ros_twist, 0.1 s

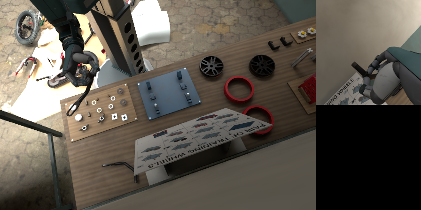R 320 418 330, -2 99 -11, 100 2 2, 1, tips 18 34 106, 19 56 108, 6 45 63. Base. Camera 417 752 825, -25 -25 -94, -55 83 -7

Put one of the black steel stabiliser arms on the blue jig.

twist: {linear: {x: -0.153, y: 0.143, z: -0.122}, angular: {x: 0.09, y: -0.01, z: 0.39}}
gripper: {position: 0.000}
thumb: {thumb_x: 0.000, thumb_y: 0.000, thumb_z: 0.000}
index: {index_x: 0.000, index_y: 0.000, index_z: 0.000}
middle: {middle_x: 0.000, middle_y: 0.000, middle_z: 0.000}
cmd_vel: {linear: {x: 0.000, y: 0.000}, angular: {z: 0.00}}
